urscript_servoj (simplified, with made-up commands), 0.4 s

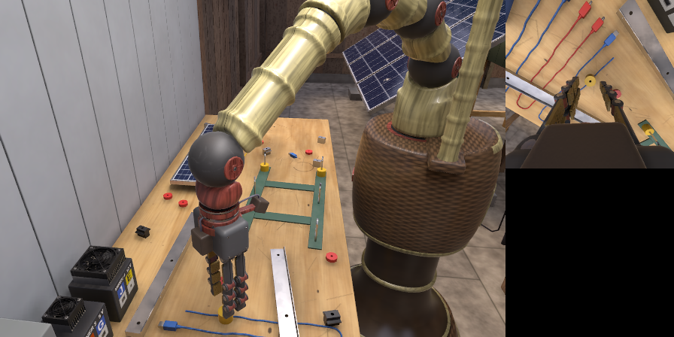R joints -65 50 18 57 0 55 5, 356 692 67, 0 -1 -100, 87 -50 0, 44. Torso joints 192. Base. Camera 136 1117 584, 32 -82 -47, -93 -36 -1
servoj([-1.1320, 0.8796, 0.3080, 0.9912, -0.0043, 0.9597, 0.0882])
rq_move(170)
set_torso([0.192])
set_base([0.000, 0.000, 0.0000])

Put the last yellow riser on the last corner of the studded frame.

servoj([-1.1309, 0.8957, 0.3153, 0.9864, -0.0024, 0.9384, 0.0874])
set_base([0.000, 0.000, 0.0001])
